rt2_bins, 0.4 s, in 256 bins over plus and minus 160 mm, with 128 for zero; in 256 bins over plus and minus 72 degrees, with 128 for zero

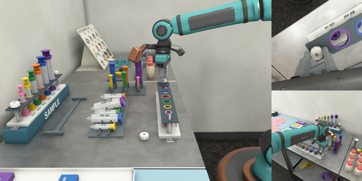R 493 -299 82, 0 0 -100, 63 78 0, 29. Camera 941 641 430, -29 -88 -36, -94 33 -4

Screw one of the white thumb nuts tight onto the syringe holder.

0 128 128 128 128 128 128 163
